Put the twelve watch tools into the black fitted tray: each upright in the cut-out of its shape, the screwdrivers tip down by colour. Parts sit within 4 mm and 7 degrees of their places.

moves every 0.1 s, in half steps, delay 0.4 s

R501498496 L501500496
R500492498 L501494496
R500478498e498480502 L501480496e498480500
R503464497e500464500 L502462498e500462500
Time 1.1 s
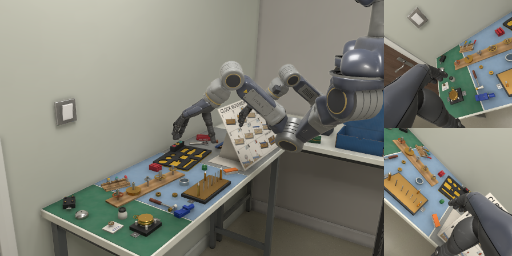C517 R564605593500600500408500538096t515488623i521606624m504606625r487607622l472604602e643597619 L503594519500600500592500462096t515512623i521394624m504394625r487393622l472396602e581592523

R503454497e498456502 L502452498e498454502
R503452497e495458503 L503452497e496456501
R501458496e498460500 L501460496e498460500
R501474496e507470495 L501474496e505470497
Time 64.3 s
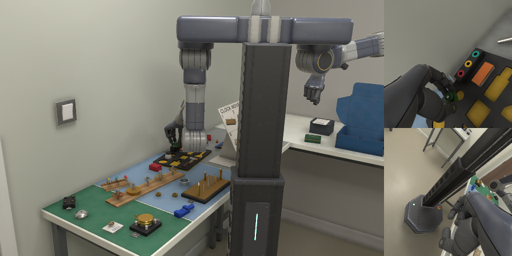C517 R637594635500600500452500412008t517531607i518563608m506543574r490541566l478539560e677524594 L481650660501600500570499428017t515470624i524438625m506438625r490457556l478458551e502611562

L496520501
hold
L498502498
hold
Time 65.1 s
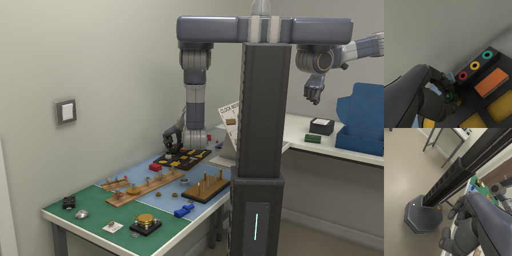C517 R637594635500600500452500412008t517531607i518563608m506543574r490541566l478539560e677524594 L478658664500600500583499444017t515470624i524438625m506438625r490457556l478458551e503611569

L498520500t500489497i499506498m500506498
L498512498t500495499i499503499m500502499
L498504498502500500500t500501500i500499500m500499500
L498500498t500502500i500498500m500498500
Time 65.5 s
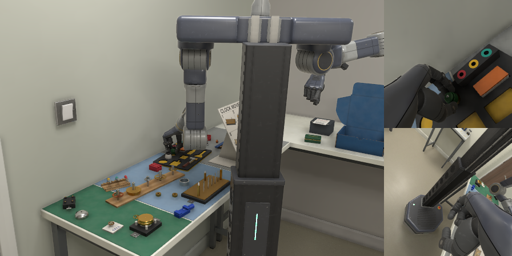C517 R637594635500600500452500412008t517531607i518563608m506543574r490541566l478539560e677524594 L478660664500600500583499444017t515470624i524438625m506438625r490457556l478458551e503611569

Lt500503500i500497500m500497500
Lt500504500i500496500m500496500
Lt500507500i500492500m500492500r500500503l500501503
Lt500508500r500501504
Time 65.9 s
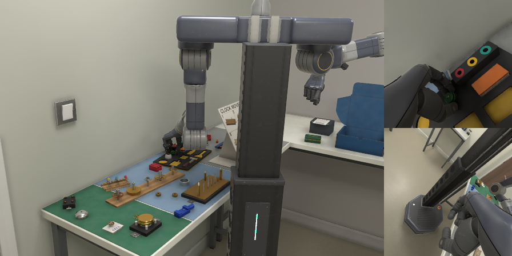C517 R637594635500600500452500412008t517531607i518563608m506543574r490541566l478539560e677524594 L478662664500600500583500444021t515472624i524437625m506436625r490457556l478458551e503611569

Lt500507500r500502507l501502506
Lt500502500l501501503
Lt500498500r500500503l500500503
Lt500497500m501500500r500500502l500500502
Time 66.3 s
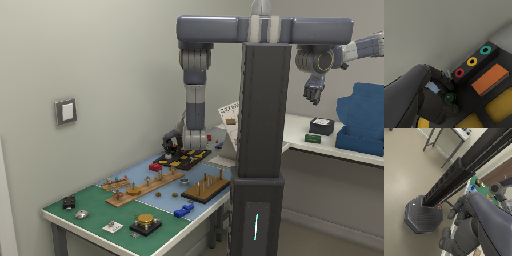C517 R637594635500600500452500412008t517531607i518563608m506543574r490541566l478539560e677524594 L478662664500600500583500444034t515479624i524430625m506429625r490458558l478459553e503611569

Lr500500502
hold
Lr500500502l501500501
hold
L498488498
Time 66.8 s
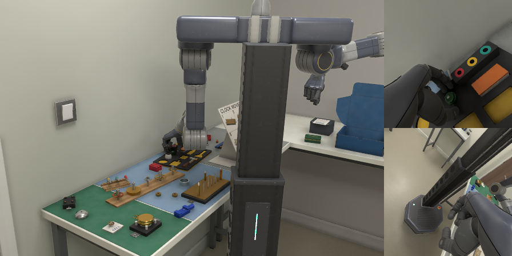C517 R637594635500600500452500412008t517531607i518563608m506543574r490541566l478539560e677524594 L478662664500600500583500444036t515479624i524428625m506428625r490459564l478460558e503611569

L498472498l500501501
L500450498500498500500
L501434496500496500500
L506440491500488500500
L512460484500478500500
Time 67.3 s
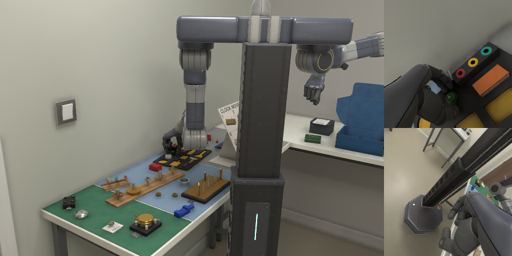C517 R637594635500600500452500412008t517531607i518563608m506543574r490541566l478539560e677524594 L478661663500600500583500444036t515479624i524428625m507428625r490459566l479460559e503611569

L512478484500474500500
L511492486500476500500
L509498488498482500500
L504500491498488500500
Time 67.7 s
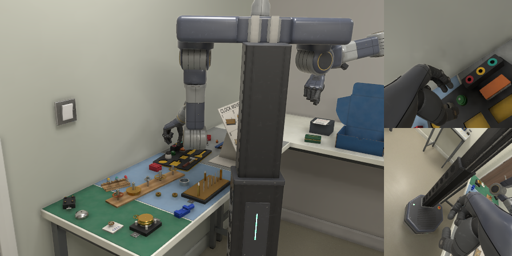C517 R637594635500600500452500412008t517531607i518563608m506543574r490541566l478539560e677524594 L479648662500600500587500450036t515479624i524428625m507428625r490459566l479461560e503611570

L501500494500494500500
L501500496500498500500
hold
hold
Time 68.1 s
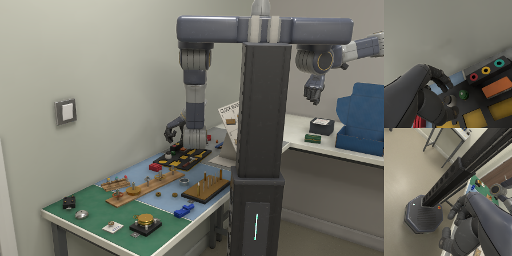C517 R637594635500600500452500412008t517531607i518563608m506543574r490541566l478539560e677524594 L481646660500600500594500465036t515479624i524428625m507428625r490459566l479461560e503611572

hold
Lt500502501i499496501m499502499
Lt500511502i498486502m498515490
Lt500522501i496475501m499527471
Lt500526499i494475498m500523460
Lt500522497i494482496m501511464
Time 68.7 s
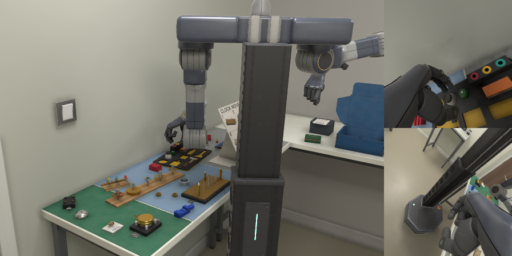C517 R637594635500600500452500412008t517531607i518563608m506543574r490541566l478539560e677524594 L482647659500600500594500467037t515479624i524427626m507429625r490459566l479461560e503611573

Lm501500481
Li498496498m501500492
hold
Lt500494501i499502500m500501498
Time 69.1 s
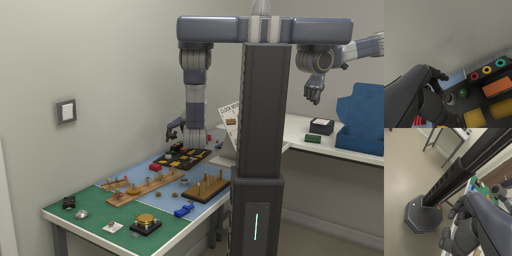C517 R637594635500600500452500412008t517531607i518563608m506543574r490541566l478539560e677524594 L482647659500600500594500467061t515504625i518400626m506456588r490459566l479461560e503611573

L505492505500504500500t500485501i499509501
L513482515500508500500t500485499i499516498
L527468528500512500500t500488495i500516494
L537458539500518498500t500490488i501515484
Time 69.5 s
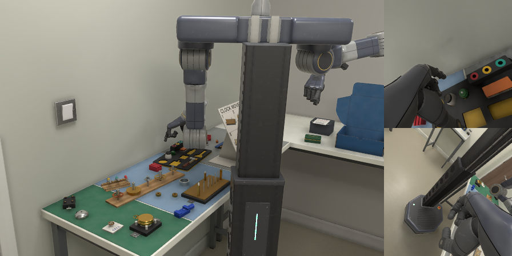C517 R637594635500600500452500412008t517531607i518563608m506543574r490541566l478539560e677524594 L482647659500600500594500467069t515510623i515396624m506456575r490459566l479461560e503611573

L540462543500524500500t501489485i502512486
L538472543500528500500t501490488i501510491
L534484542502530500500t501488494i501510498
L530494539502530500500t501491498i501505500
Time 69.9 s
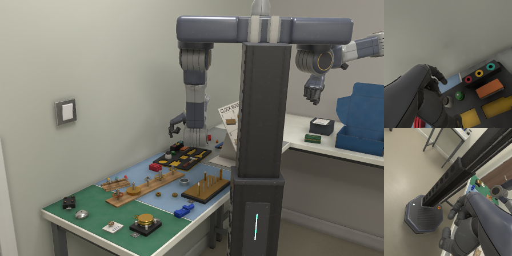C517 R637594635500600500452500412008t517531607i518563608m506543574r490541566l478539560e677524594 L486642664500600500592500460043t515493621i515415620m506457574r490459566l479461560e504611576

L527502537500530498500t501496499i501505500
L523508534500530498500t500500499i500504500
L521510533502530500500i500503500
L521514533502530500500t500498500
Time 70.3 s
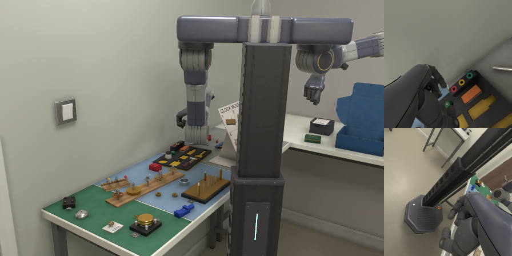C517 R637594635500600500452500412008t517531607i518563608m506543574r490541566l478539560e677524594 L496636675500600500579500439019t517477607i517430608m506457574r490459566l479461560e505610584

L519514533500530498500t500496500
L519512533500530498500t500498500i500501499
L521512537502530500500t500498499i500503498m500500499r500500499l500500499
L520512539502530500500t500501500i500501500m500500501l501500500
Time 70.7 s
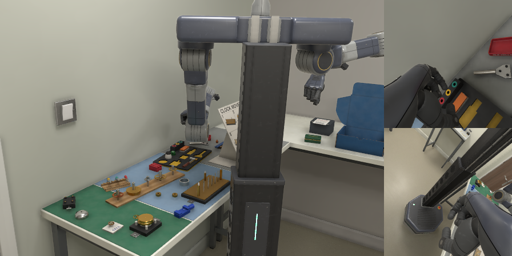C517 R637594635500600500452500412008t517531607i518563608m506543574r490541566l478539560e677524594 L501639683500600500563500422016t517476606i517433608m506457574r490459566l479461560e505609587

L518510541500530498500t501497499i501503499m500500499l500500499
L517510545500530498500t501499501i500499501m500500501l500500501
L518510549502530500500
L517514553502528500500r500500501
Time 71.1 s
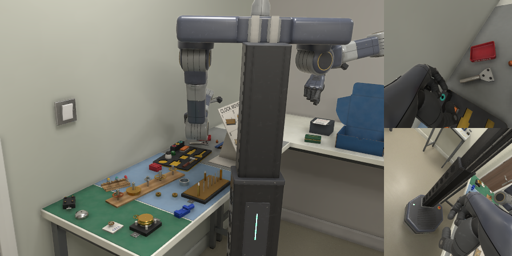C517 R637594635500600500452500412008t517531607i518563608m506543574r490541566l478539560e677524594 L506642691500600500546500411013t517473606i518435607m506457574r490459566l478461559e505609590

L514534548502524500500
L512558537500520498500
L508566522500514498500
L502560511502508500500
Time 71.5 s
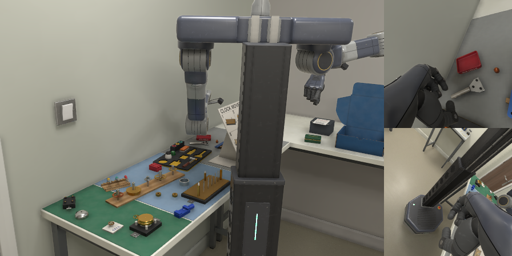C517 R637594635500600500452500412008t517531607i518563608m506543574r490541566l478539560e677524594 L510645703500600500522500402012t518472607i518434608m506457575r490459566l478461560e505605600

L500546502
L498530498
L499514496
L499504496
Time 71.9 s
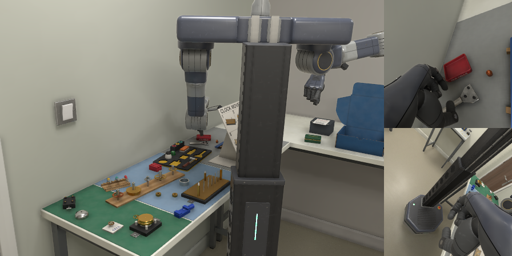C517 R637594635500600500452500412008t517531607i518563608m506543574r490541566l478539560e677524594 L513657709500600500511500401012t518472607i518434608m506457575r490459566l478461560e505603605

L498500498
hold
hold
L496502499500496498500
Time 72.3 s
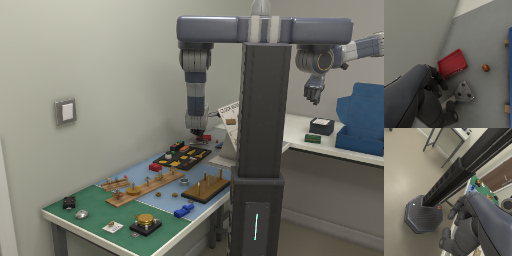C517 R637594635500600500452500412008t517531607i518563608m506543574r490541566l478539560e677524594 L513662709500600500510500401012t518472607i518434608m506457575r490459566l478461560e505602605

L496508499500492498500
L497518497500492500500
L498526498
L498528498
L498522498
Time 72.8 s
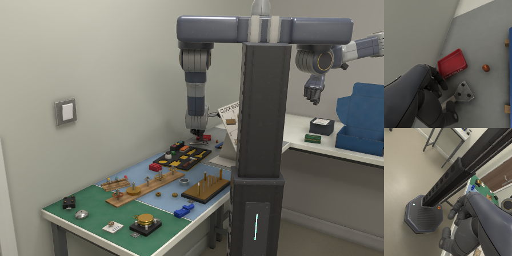C517 R637594635500600500452500412008t517531607i518563608m506543574r490541566l478539560e677524594 L512663709501600500512500401012t518472607i518434608m506457575r490459566l478461560e505602606

L498512498
hold
hold
Lt500495499i500505500
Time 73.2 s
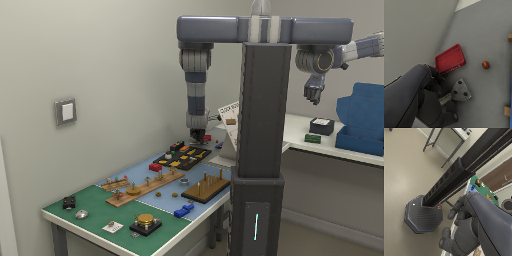C517 R637594635500600500452500412008t517531607i518563608m506543574r490541566l478539560e677524594 L512668709500600500515500401012t518472607i518434608m506457575r490459566l478461560e505602607

hold
Li501505500
Lt500498500i501505500
hold
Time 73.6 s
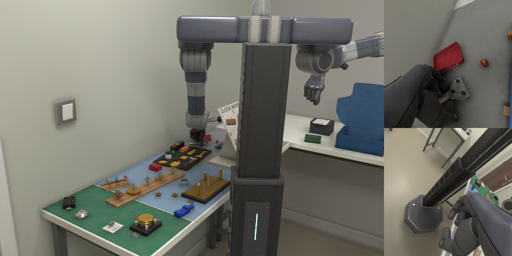C517 R637594635500600500452500412008t517531607i518563608m506543574r490541566l478539560e677524594 L512670709500600500515500401012t518472607i518434608m506457575r490459566l478461560e506602607

Lt500501500i500501500
Lt501494496i501506496m500500498r500500498l501499498
Lt501487493i502512492m500500497r500500497l501500497
Lt502484491i503515491m500500497r500500497l501500497
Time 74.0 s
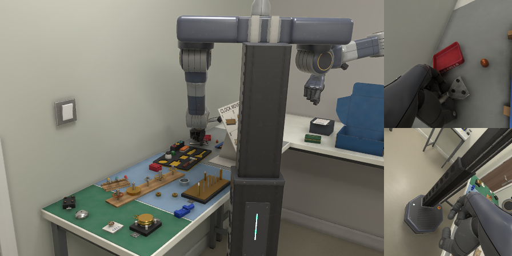C517 R637594635500600500452500412008t517531607i518563608m506543574r490541566l478539560e677524594 L512670710500600500515500401004t518468606i519441608m506457575r490459566l478461560e506602607

Lt502486493i503513493m500500497r500500497l501500497
Lt501487494i502513494m500500497r500500497
Lt501492497i502509497m500500497r500500497l500500498
Lt501495498i501507498m500500497r500500497l500500498
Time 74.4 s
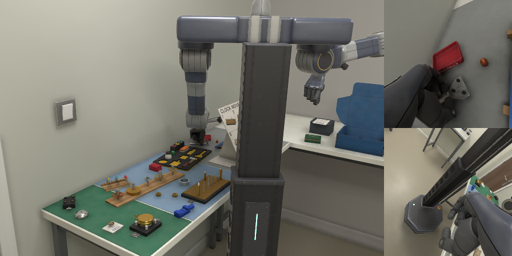C517 R637594635500600500452500412008t517531607i518563608m506543574r490541566l478539560e677524594 L512670709500600500515500401001t518465604i519443606m506457572r490459564l479461558e506602607

L498494498t501494497i499507496m500500497l500500498
L497476497500502500500m500500497r500499497l500499498
L497456495500508500500
L498440489500518500500i501507496m500499497l500499498
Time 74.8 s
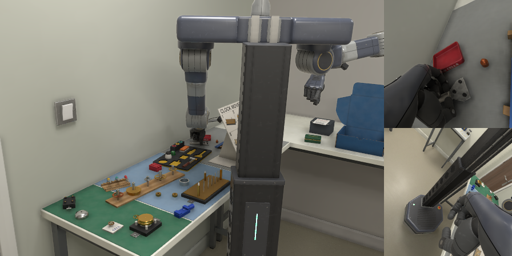C517 R637594635500600500452500412008t517531607i518563608m506543574r490541566l478539560e677524594 L513670709500600500515500401001t518465606i520443608m506457568r490460560l479461555e506602607

L498440481500526500500t501492496i502508496r500499498
L498454479500532500500t501490495i502510494l500499499
L498470479500536500500t501488494i502512493m500499499r499499499
L498480479500538498500t502486492i502513491r499499499
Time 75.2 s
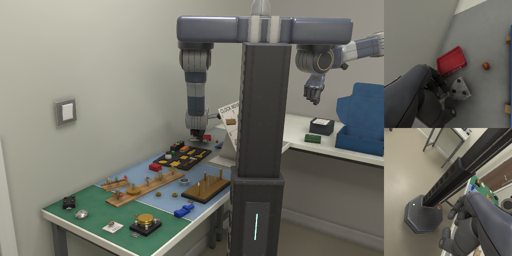C517 R637594635500600500452500412008t517531607i518563608m506543574r490541566l478539560e677524594 L512662708500600500508500400001t518465606i519443607m507456564r490459557l479460552e504603604

L499488477500536498500t502485491i502515490l500499500
L498492479500536500500t503484491r500499500
L499494477500536500500t503483491i502517489
L499494477500536500500
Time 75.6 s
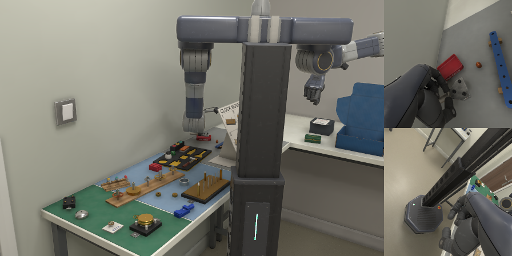C517 R637593635500600500452500412008t517531607i518563608m506543574r490541566l478539560e677524594 L512654705500600500485500401001t517465606i521443608m506455563r490458556l478459551e502604602

L497496477500536500500
L497496477500536500500
L500496473500536500500
L500496473500536500500
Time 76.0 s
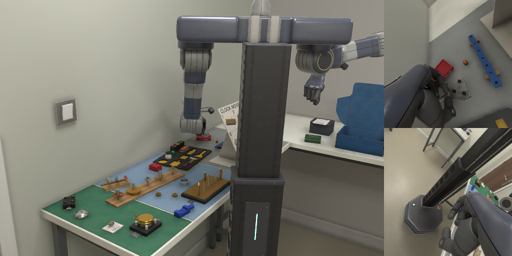C517 R637594635500600500452500412008t517531607i518563608m506543574r490541566l478539560e677524594 L512653700500600500459501409000t517464605i519443608m506455563r490457556l478458551e499605600

L498494471500536500500
L497494467500536500500
L500494463500536500500
L498494463498536500500
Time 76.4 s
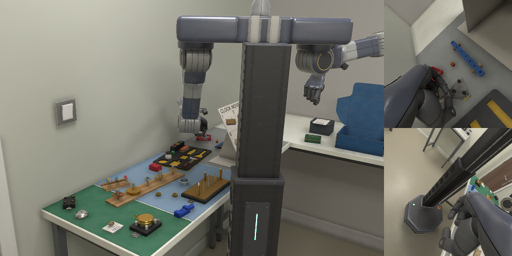C517 R637594635500600500452500412008t517531607i518563608m506543574r490541566l478539560e677524594 L513652694500600501433501426000t517465605i519443608m506455562r490457556l478458551e497605600

L500494463498536500500
L499496467500536500500
L498496471500536500500
L498494473498536500500
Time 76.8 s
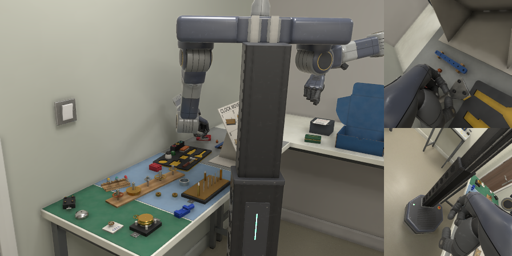C517 R637594635500600500452500412008t517531607i518563608m506543574r490541566l478539560e677524594 L512652688500600501417501444000t517465605i519443608m506455562r490457556l478458551e495605600

L500494473500536500500
L499496475500536500500
L499496475500536500500
L499496475500536500500
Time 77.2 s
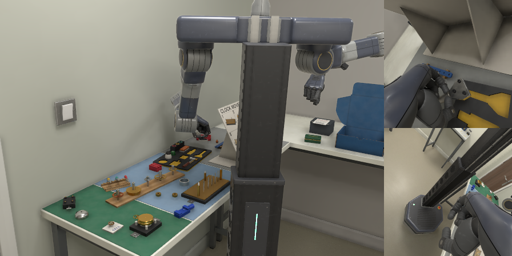C517 R637594635500600500452500412008t517531607i518563608m506543574r490541566l478539560e677524594 L512651681500600500404500473000t517465605i519443608m506455562r490457556l478458551e493604601

L499500475498536500500
L499500477498536500500
L499504477500536500500
L499512475500534500500
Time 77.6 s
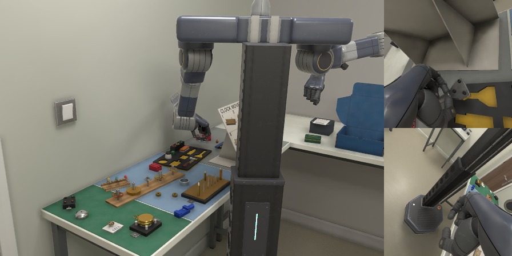C517 R637594635500600500452500412008t517531607i518563608m506543574r490541566l478539560e677524594 L512650676500600501400500497000t517465605i519443608m506455562r490457556l478458551e492603603

L499522477500534500500
L500536480500530500500
L499544484500524500500
L498540489500514500500
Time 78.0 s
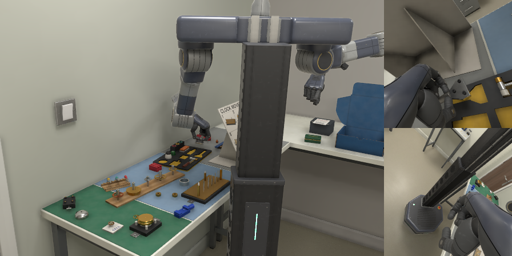C517 R637594635500600500452500412008t517531607i518563608m506543574r490541566l478539560e677524594 L512651671500600500403500524000t517465605i519443608m506455562r490457556l478458551e491601606

L499528496
L498514498
L498502498
hold
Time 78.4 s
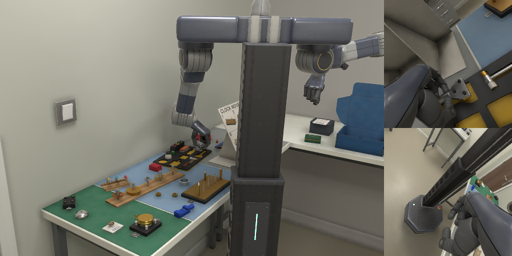C517 R637594635500600500452500412008t517531607i518563608m506543574r490541566l478539560e677524594 L512661668500600500410500544000t517465605i518443608m506455562r490457556l478458551e490600608

hold
L498508498500498500500
L500516498500496500500
L500518498
L500518498t502487494i503514491
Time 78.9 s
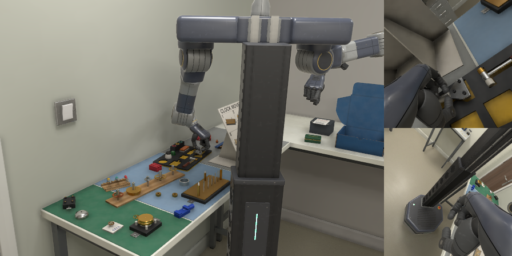C517 R637594635500600500452500412008t517531607i518563608m506543574r490541566l478539560e677524594 L512663668500600500410500544000t517465605i518443608m506455562r490457556l478458551e491600608

Lt501496498i501505497
L498502498t500501500i500499500
L498502498t500502500i500498500
Lt500503500i500497500
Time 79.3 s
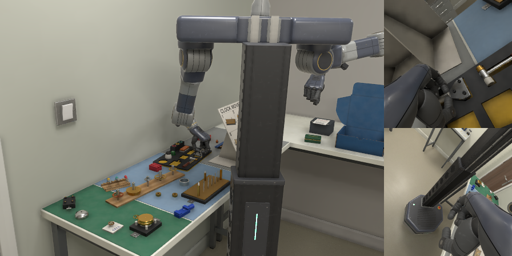C517 R637594635500600500452500412008t517531607i518563608m506543574r490541566l478539560e677524594 L513667668500600500410500543001t517465605i519444608m506455562r490457556l478458551e491599609

Lt500504501i499496501
Lt499507501i498490501m500501505r500502503l501502503
Li498489501m500502507r500503504l500501503
Lt500505501i499491501m500502507r500500505l500501504
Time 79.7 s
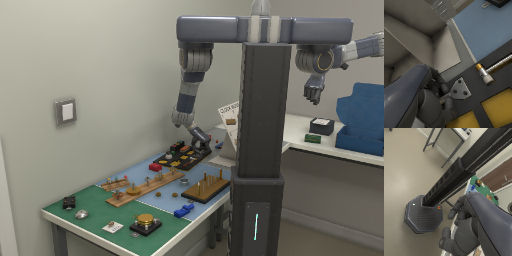C517 R637594635500600500452500412008t517531607i518563608m506543574r490541566l478539560e677524594 L513667668500600500410500543004t518467606i519442607m506455562r490457556l478458551e491599609

Lt500503500i499494500m500500506r500500504
Lt500501500i499497500m500500505r500501506l501502505
Lt500495498i500504499m500500502r500501504l501501503
Lt501489497i502511497m500500498r500500499l501500500
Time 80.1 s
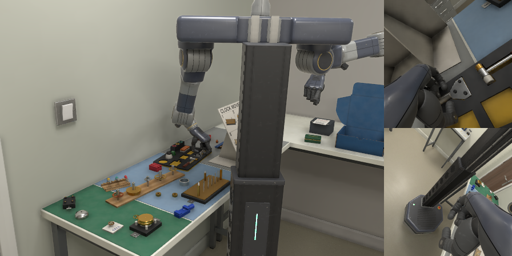C517 R637594635500600500452500412008t517531607i518563608m506543574r490541566l478539560e677524594 L513667668500600500410500543014t517474607i517432607m506457569r490459560l478459554e491599609

Lt502483494i503517494m500500497l501500497
Lt502486494m500500497r500500497l501500497
Lt499507502i498493504m500500502r500500502l500500502
Lt499510503i498492504m500500502r500500502
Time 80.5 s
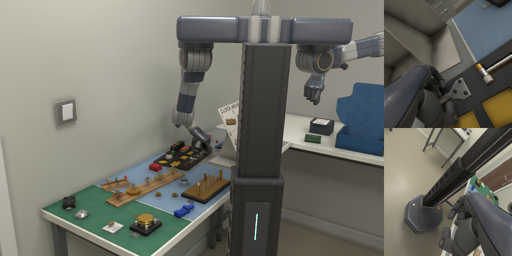C517 R637594635500600500452500412008t517531607i518563608m506543574r490541566l478539560e677524594 L513667668500600500410500543009t517470605i518435606m507457573r490460565l479461558e491599609

Lt499510503m500500502r500500502
Lt500504501m500500502r500500502l500500502
Lt501500500i499497501
L498500498t500499500
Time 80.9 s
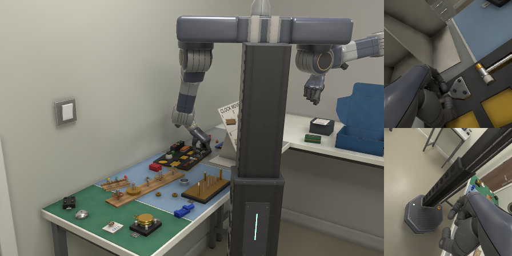C517 R637594635500600500452500412008t517531607i518563608m506543574r490541566l478539560e677524594 L513667668500600500410500543005t518467604i518438606m507457572r490460564l479461557e491599609

L498484498t500499500
L498462498500498500500i500498501
L497434495500490500500i500501500
L492416490500484500500i500502500
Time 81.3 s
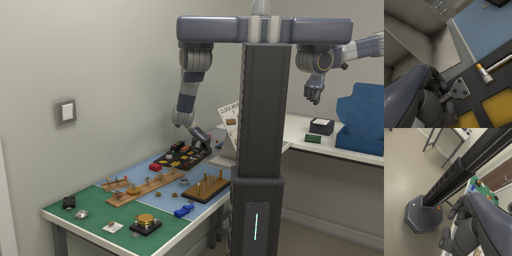C517 R637594635500600500452500412008t517531607i518563608m506543574r490541566l478539560e677524594 L513667668500600500410500543013t517473606i517433607m507457574r490460566l478461560e491599609

L489424483500474500500
L488442481500466500500
L486460479500462500500
L486474479500462500500
